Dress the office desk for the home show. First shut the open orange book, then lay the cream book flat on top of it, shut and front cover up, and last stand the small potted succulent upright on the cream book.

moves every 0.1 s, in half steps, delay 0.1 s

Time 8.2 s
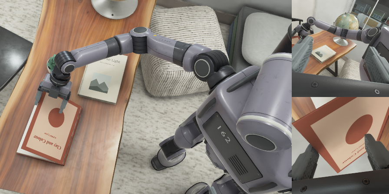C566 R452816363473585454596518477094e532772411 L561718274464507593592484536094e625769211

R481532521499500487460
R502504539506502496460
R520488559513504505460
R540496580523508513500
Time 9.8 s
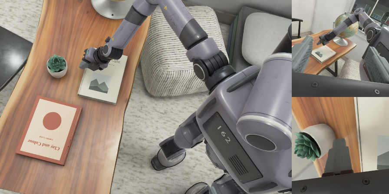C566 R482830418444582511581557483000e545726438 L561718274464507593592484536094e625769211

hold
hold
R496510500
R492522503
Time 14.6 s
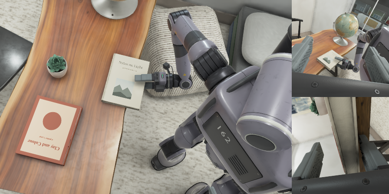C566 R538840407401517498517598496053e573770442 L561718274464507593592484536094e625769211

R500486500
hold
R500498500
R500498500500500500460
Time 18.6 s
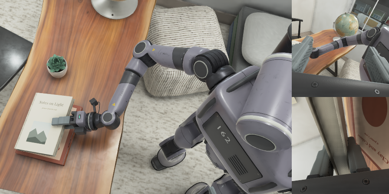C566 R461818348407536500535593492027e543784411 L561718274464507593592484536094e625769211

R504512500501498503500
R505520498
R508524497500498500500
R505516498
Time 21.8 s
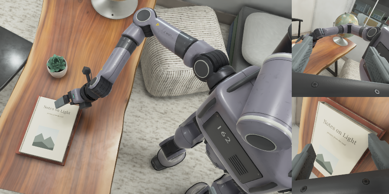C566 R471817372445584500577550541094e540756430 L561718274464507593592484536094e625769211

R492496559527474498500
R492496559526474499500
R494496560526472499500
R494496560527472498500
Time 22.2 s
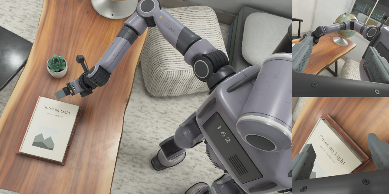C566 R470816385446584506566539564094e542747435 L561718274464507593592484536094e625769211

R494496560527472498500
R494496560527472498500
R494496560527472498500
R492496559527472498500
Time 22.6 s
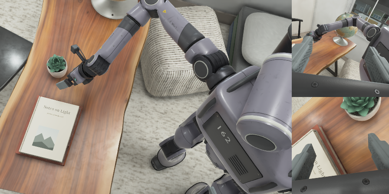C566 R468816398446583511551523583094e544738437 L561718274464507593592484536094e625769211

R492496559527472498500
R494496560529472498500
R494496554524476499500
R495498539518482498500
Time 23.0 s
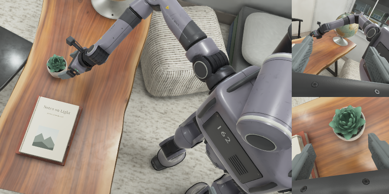C566 R467815410444581515533505594094e546731439 L561718274464507593592484536094e625769211

R497498525511490500500
hold
hold
hold
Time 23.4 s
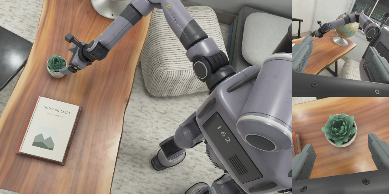C566 R467815413443581517528500596094e546730439 L561718274464507593592484536094e625769211

R493514502
R488530504
R480550507
R473560509
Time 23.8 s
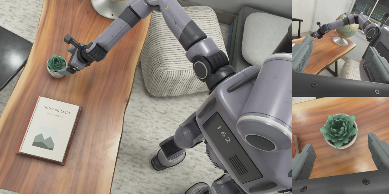C566 R464820414443581517529500596094e545736438 L561718274464507593592484536094e625769211

R470560510
R470550510
R471544508
R472540506
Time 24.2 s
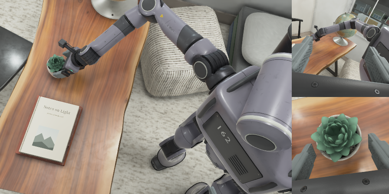C566 R458832416443581517529500596094e543749435 L561718274464507593592484536094e625769211

R479530505
R486520503
R493510502
hold
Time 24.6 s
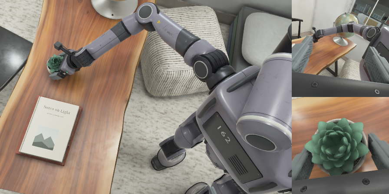C566 R454837417443581517529500596094e542755432 L561718274464507593592484536094e625769211

hold
R502500501500500500495
hold
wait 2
R500500500500500500495
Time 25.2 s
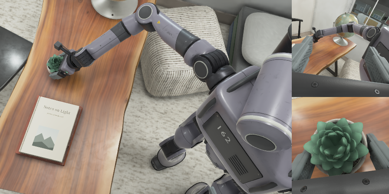C566 R454837417443581517529500596089e542755432 L561718274464507593592484536094e625769211

hold
R499500502501500498495
hold
R500496500500500500500
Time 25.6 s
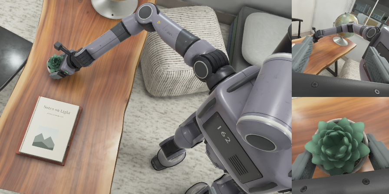C566 R454837417444581517528500596085e541755432 L561718274464507593592484536094e625769211

R500482500
R498462499
R498438495499498502500
R500428483499496502500
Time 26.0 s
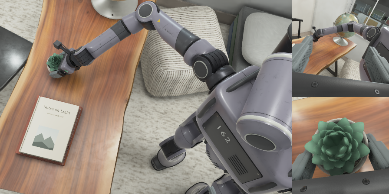C566 R454832417444581517528500596085e542750434 L561718274464507593592484536094e625769211

R499440452500490500500
R498464418500484500500
R497482393500478500500
R498488385500476500500
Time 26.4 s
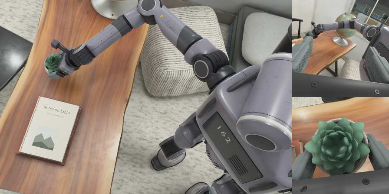C566 R454822404442581512520500598085e541750433 L561718274464507593592484536094e625769211

R498488383499476502500
R500490380499476502500
R499490382500476500500
R499490382500474500500
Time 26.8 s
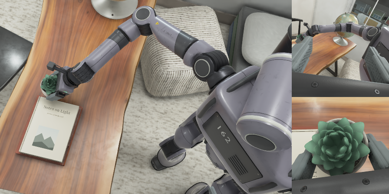C566 R453820379441581501501500600085e536760425 L561718274464507593592484536094e625769211

R501490382499474502500
R501492387499476502500
R500492408500482500500
R501494438500488500500
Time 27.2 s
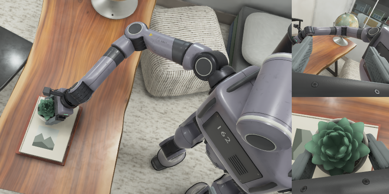C566 R453818354442581490483500599085e531767413 L561718274464507593592484536094e625769211

R501494470
R501496492
R501498498500498500500
hold
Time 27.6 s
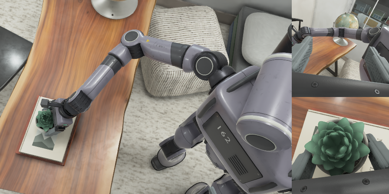C566 R453818348442581488480500598085e530768411 L561718274464507593592484536094e625769211

hold
R500508500
R500520500
R502530501
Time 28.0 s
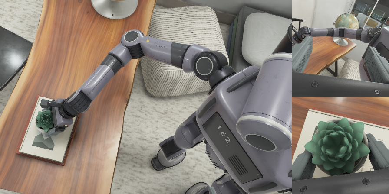C566 R453819348443581488479500598085e530769410 L561718274464507593592484536094e625769211

R502530501
R502524501
R500516500500500500510
R500512500
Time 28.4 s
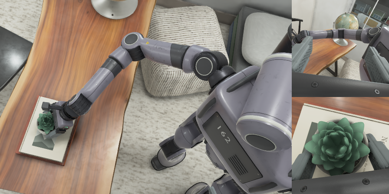C566 R453825348442581488479500598085e530770410 L561718274464507593592484536094e625769211

hold
hold
R502500501
R508488501
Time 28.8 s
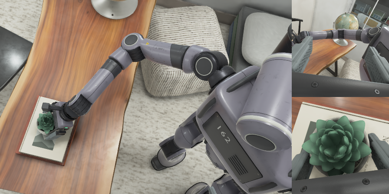C566 R453826348443581488479500598094e530771409 L561718274464507593592484536094e625769211

R516478504
R526462506
R535448509
R541438510
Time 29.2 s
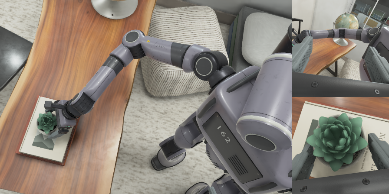C566 R457820349442581488479500598094e531767415 L561718274464507593592484536094e625769211

R541434510
R543424510
R543422510
R536436508
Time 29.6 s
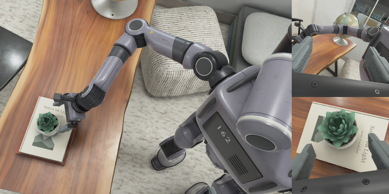C566 R467804351442581488479500598094e533759422 L561718274464507593592484536094e625769211

R524456505
R510478502
R502492501
hold
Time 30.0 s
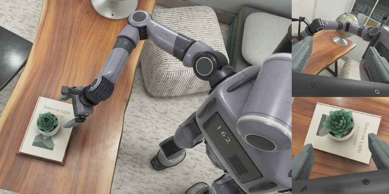C566 R471796352443581488479500598094e533756424 L561718274464507593592484536094e625769211

R500500500
hold
hold
hold
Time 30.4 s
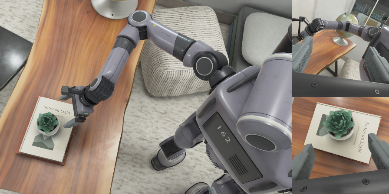C566 R471796352443581488479500598094e533756424 L561718274464507593592484536094e625769211

hold
hold
hold
hold
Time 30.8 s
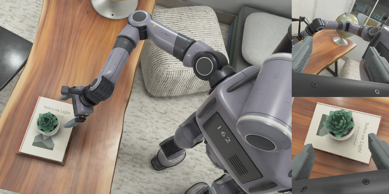C566 R471796352443581488479500598094e533756424 L561718274464507593592484536094e625769211

done
